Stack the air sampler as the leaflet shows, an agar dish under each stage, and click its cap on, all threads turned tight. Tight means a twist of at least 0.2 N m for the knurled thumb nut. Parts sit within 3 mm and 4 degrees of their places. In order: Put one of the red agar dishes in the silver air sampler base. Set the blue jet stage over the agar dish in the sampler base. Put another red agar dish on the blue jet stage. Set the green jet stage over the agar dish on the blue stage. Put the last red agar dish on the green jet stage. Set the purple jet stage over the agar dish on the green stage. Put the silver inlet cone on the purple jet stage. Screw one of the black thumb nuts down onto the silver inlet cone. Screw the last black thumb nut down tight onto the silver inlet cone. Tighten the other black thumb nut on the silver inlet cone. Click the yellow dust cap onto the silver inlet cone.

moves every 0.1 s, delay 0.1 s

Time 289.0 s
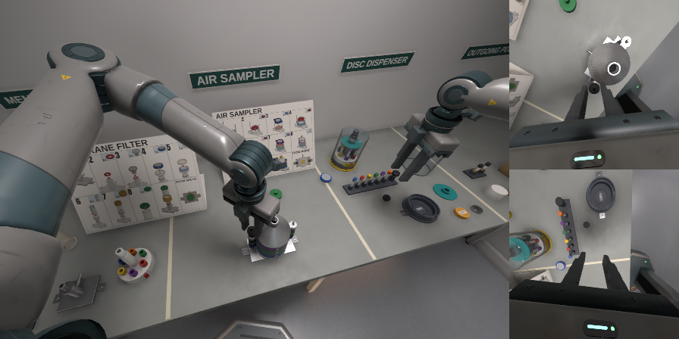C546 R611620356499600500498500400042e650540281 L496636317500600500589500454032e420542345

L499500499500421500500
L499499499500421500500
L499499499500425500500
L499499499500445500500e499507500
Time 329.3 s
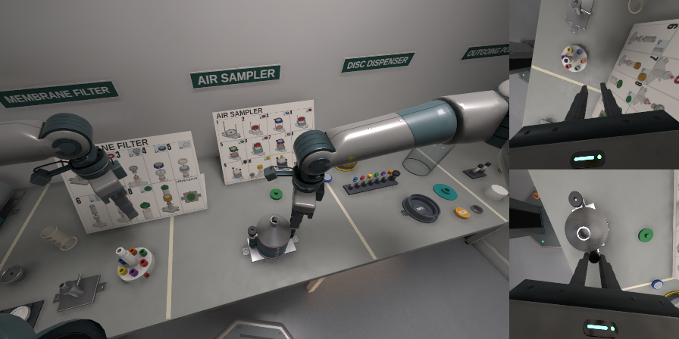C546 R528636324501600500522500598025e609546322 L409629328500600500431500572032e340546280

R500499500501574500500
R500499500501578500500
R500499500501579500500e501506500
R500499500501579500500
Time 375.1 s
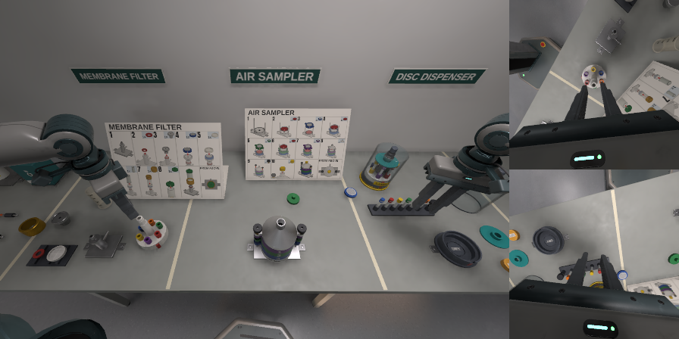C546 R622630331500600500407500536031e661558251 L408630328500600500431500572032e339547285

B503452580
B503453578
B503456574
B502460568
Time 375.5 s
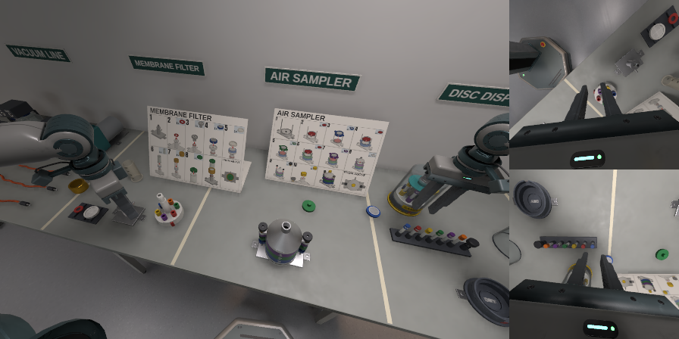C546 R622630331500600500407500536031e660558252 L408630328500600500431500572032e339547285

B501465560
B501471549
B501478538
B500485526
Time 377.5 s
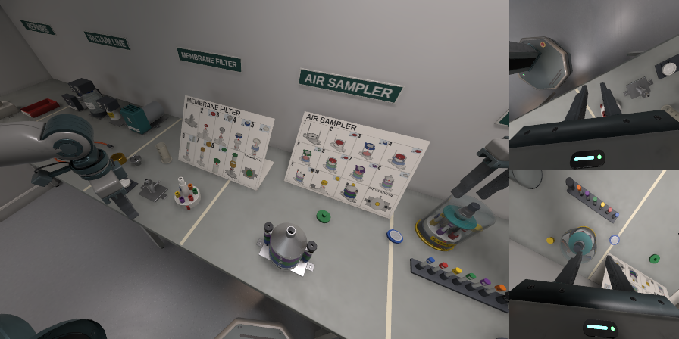C546 R647615332499600500400499502058e663554249 L408630328500600500431500572032e340547281

R577504502501476499500e500498501 Le501501502
R577505502501476499500
R577509502501476499500
R574515503500476499500
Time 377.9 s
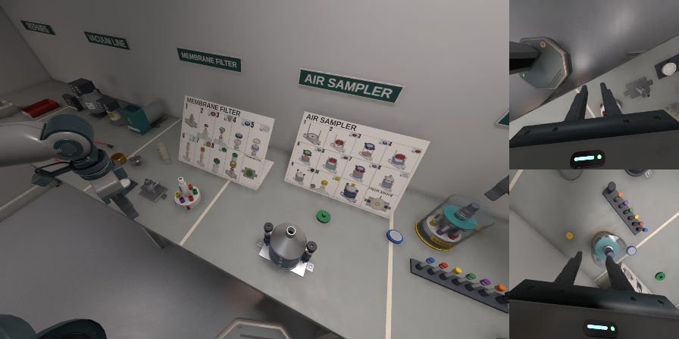C546 R671617333499600500403499477058e663554248 L408630328499600500431500572032e340547281

R568529502500476499500
R558542502500477498500
R543556501501481498500
R529565500501485498500
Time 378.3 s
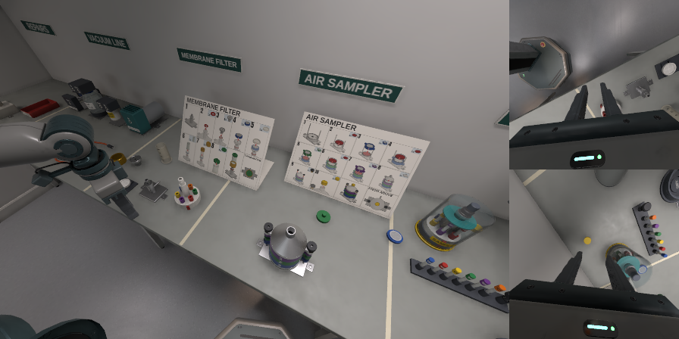C546 R691626334499600500412499453058e662556254 L408630328499600500431500572032e339548280

R516570500
R508571500
R503564500
R500555499
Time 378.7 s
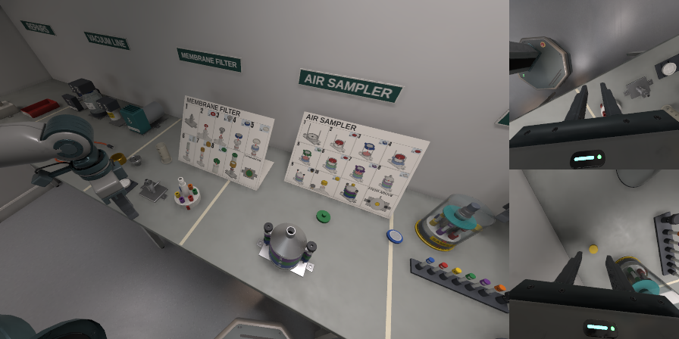C546 R697647335499600500417499445058e660563259 L408630328499600500431500572032e339548280

R499542499
R499531499
R499519499
hold
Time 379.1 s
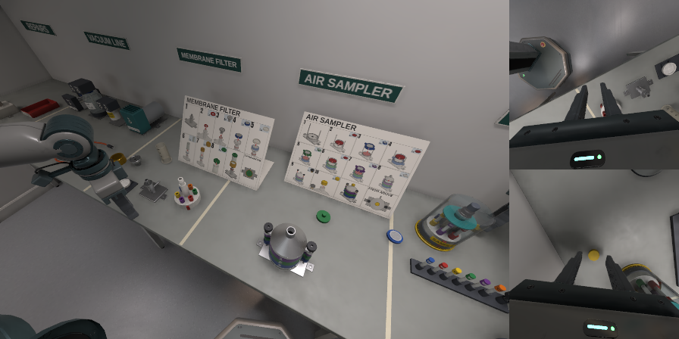C546 R697660334500600500417500445058e659569262 L408630328499600500431500572032e339548280

hold
hold
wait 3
R498498499
R497498500
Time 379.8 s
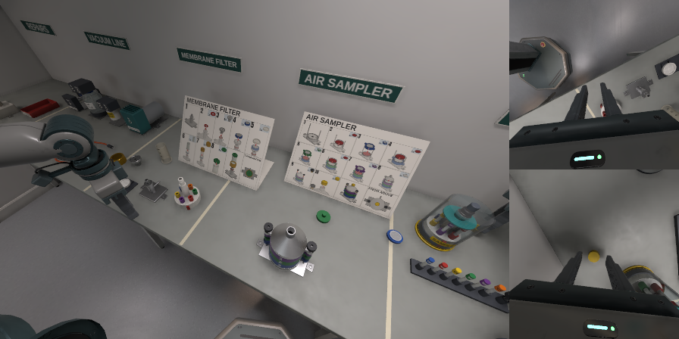C546 R697662335500600500417500445058e659570262 L408630328499600500431500572032e339548280

hold
hold
hold
R498505501
R498512503
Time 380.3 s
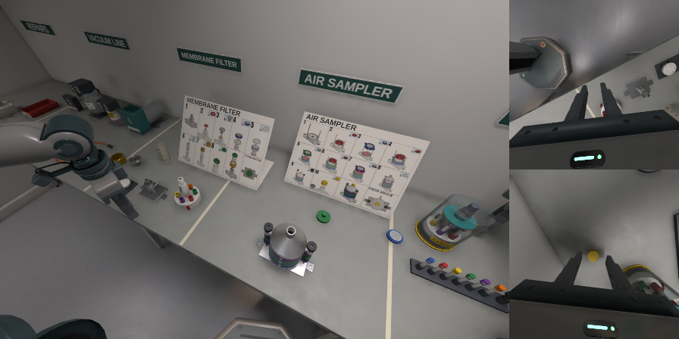C546 R697662335500600500417500445058e659570262 L408630328499600500431500572032e340548280

R498517503e495507515
R498518502
R500517501
R499514500
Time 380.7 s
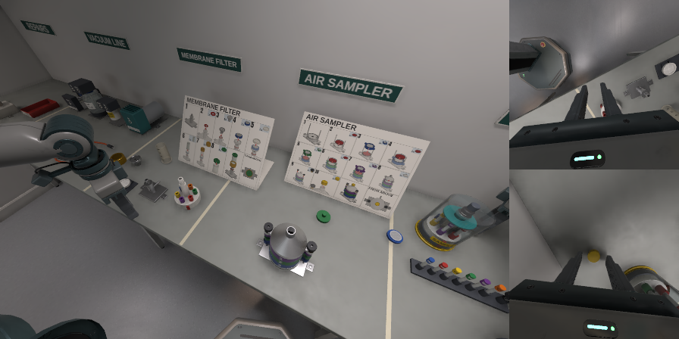C546 R696666336500600500417500445058e657571264 L408630328499600500431500572032e339547280

R499510499
hold
hold
hold
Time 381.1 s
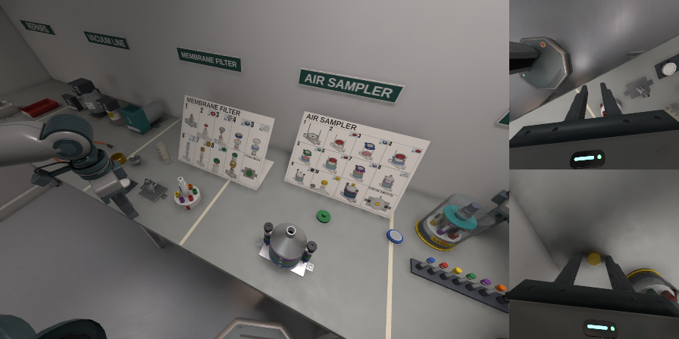C546 R696670336500600500417500445058e657573266 L408629328499600500431500572032e339547280

hold
R500499499500500500461
hold
hold
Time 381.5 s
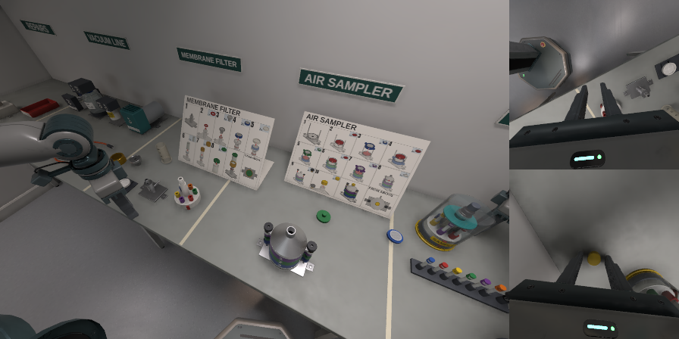C546 R696670336500600500417500445038e657573266 L408629328499600500431500572032e339547280

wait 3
R499493499
R499483499
R499467499
R499452499
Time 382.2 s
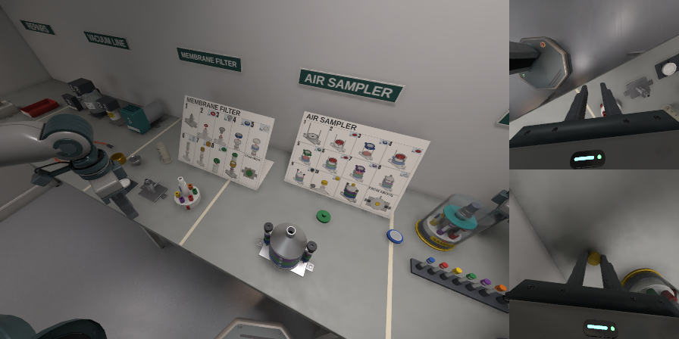C546 R696669336500600500417500445031e657573266 L408630328499600500431500572032e339547280

R499439499
R499429499
R499424499
R498422498
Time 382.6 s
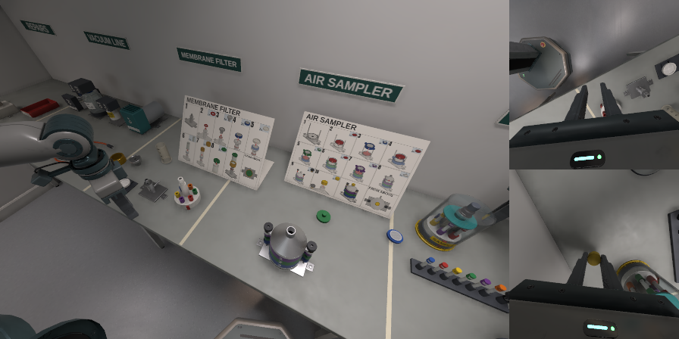C546 R696653336500600501417500444031e659566261 L408629328499600500431500572032e339547280

R493422498
R486424496
R473431495
R458441493
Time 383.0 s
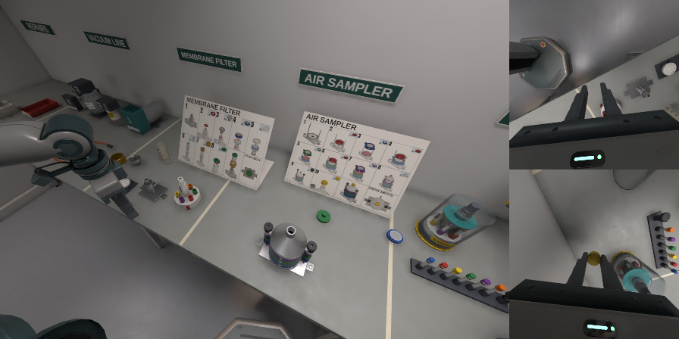C546 R695630336500600501417500445031e661558257 L408630328499600500431500572032e339547280

R443456491
R432471489
R426484488e503496482
R423493488e502496486
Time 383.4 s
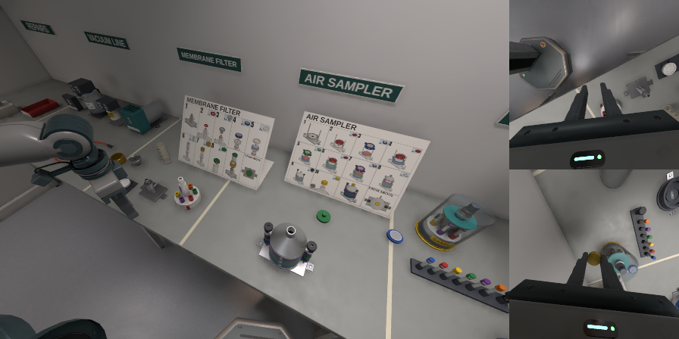C546 R680614334501600501417501445031e663554250 L408630328499600499431500572032e340547280

R421498488
R421500488
R420500487
R420500487499499502500
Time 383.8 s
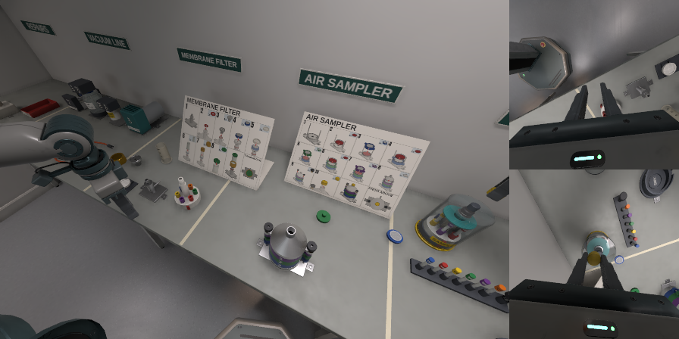C546 R658613331501600501417502445031e664553246 L408630328499600500431500572032e340548281

R420500488
R420500488
R421501488e495498522
R420500488e494496527
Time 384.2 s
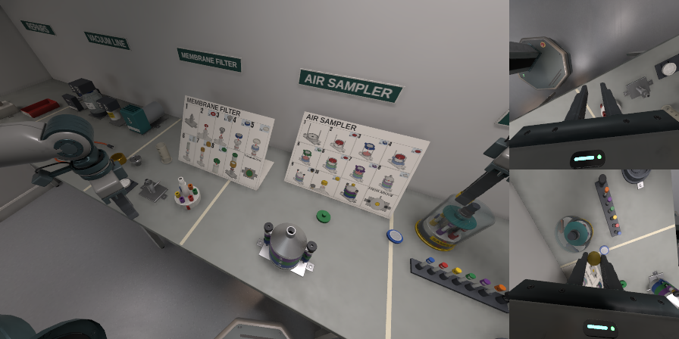C546 R634612327501600500417501444031e664553248 L408630328499600500431500572032e340547281

R421500488500500501500
R421500487
R421500487
R421500487
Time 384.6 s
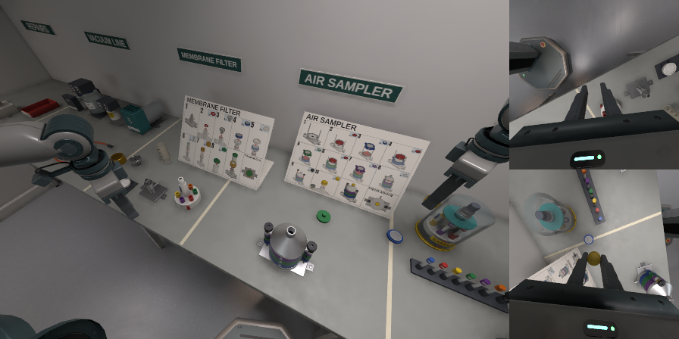C546 R610612324501600500417501444031e662552257 L408630328499600499431500572032e340547281

R421500488
R422500488e475495558
R422499488
R422499487
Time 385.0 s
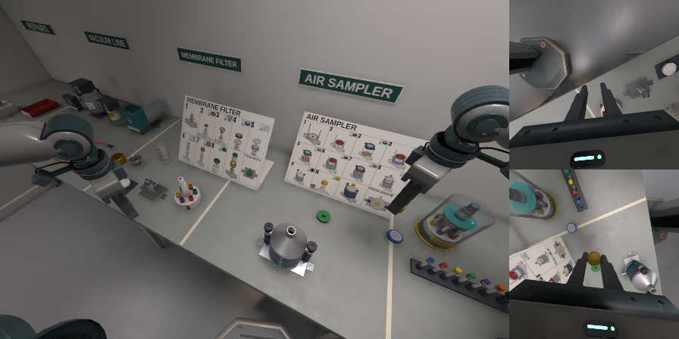C546 R586613321501600500417501444031e656552273 L408630328499600500431500572032e340547281

R422499487
R423499487e449496568
R423500487e443494567
R423500488e438493565
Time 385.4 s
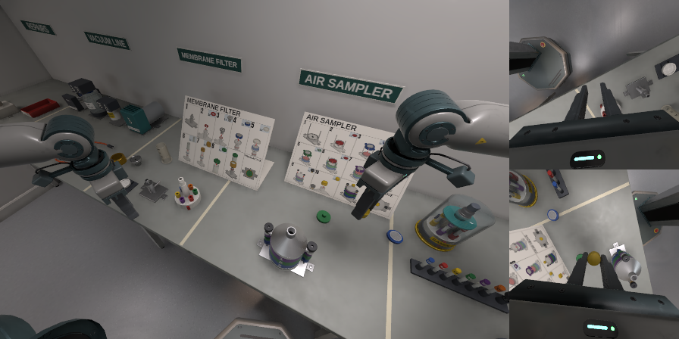C546 R563613317501600500417501444031e643550293 L408630328499600500431500572032e340548280

R425503488
R427507488
R436514489
R448522490
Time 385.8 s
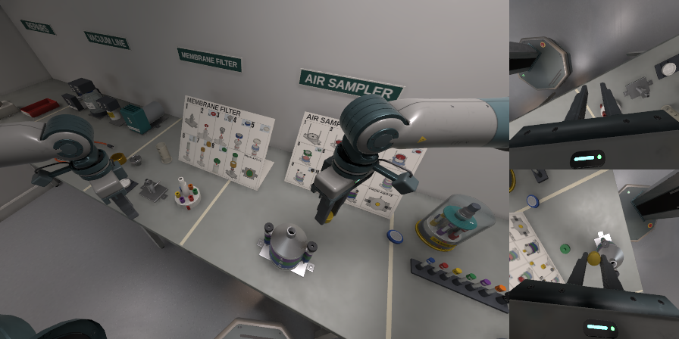C546 R539613314501600500417501444031e624548313 L409630328500600500431500572032e340547280

R464526493
R479526495
R491520497
R497512498
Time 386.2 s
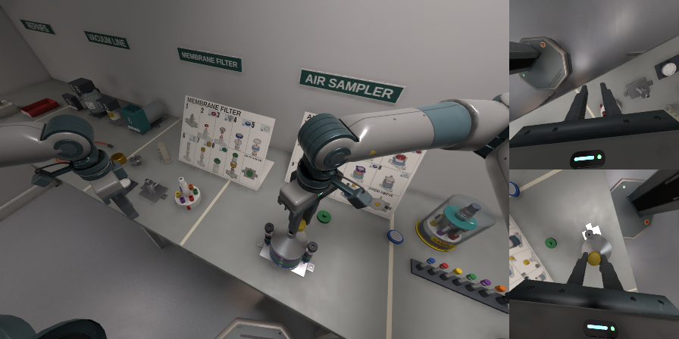C546 R526621312501600500417501444031e610554322 L409630327500600499431500572032e340547280

hold
hold
hold
hold
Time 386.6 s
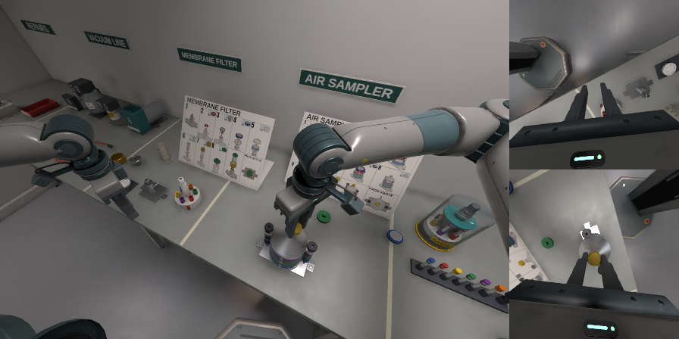C546 R525624312500600500417500444031e608556323 L409630328500600500431500572032e340547280

hold
hold
hold
R502500499
R503500498
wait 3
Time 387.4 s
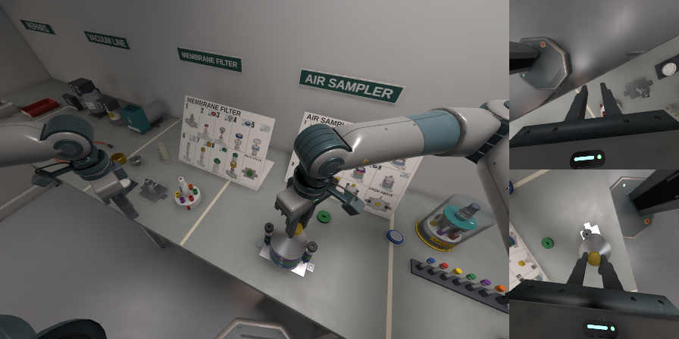C546 R525624312500600500417500444031e609556322 L409630328500600500431500572032e340548280

hold
R497502501
R494505503
R493507503
R495509502
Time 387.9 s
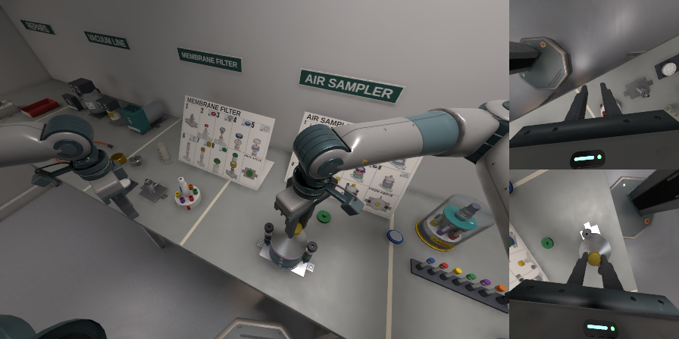C546 R524625312500600500417500444031e608557323 L409630328500600500431500572032e340548280

R498509500e498505501
R500510499e500506500
R500510499e501506500
R501509499
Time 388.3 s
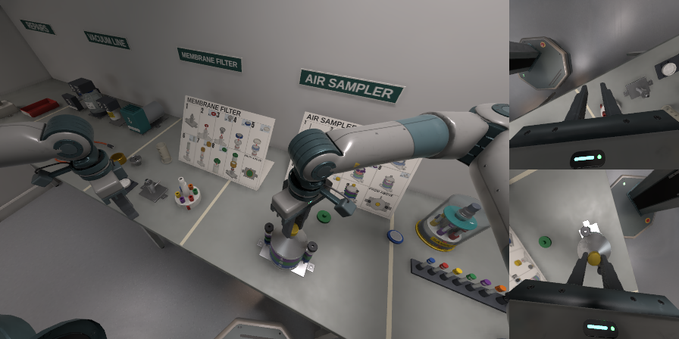C546 R523628313500600500417500444031e607558323 L409630328500600500431500572032e340547280

R501508499
hold
hold
hold
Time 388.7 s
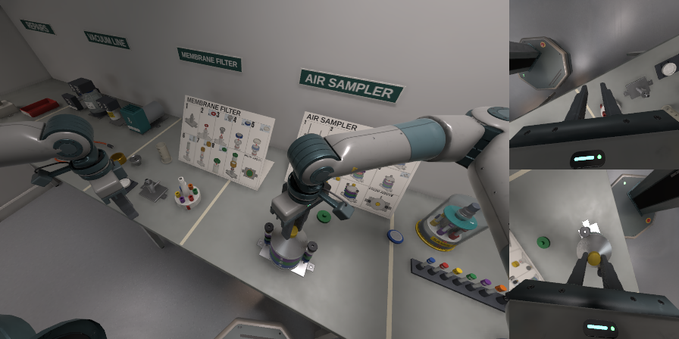C546 R523630313500600500417500444031e607560323 L409630328500600500431500572032e340547280

R500500499500499500513
hold
hold
R501499499500500500500
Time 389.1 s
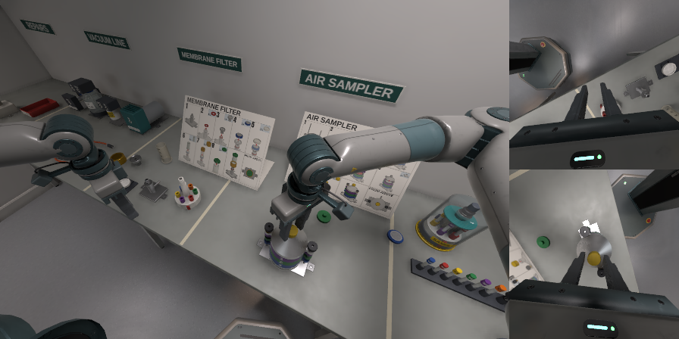C546 R523630313500600500418500443044e607560323 L409630328500600500431500572032e340547280

R501498499
R501494499
R501490499
R501487499
R501486499
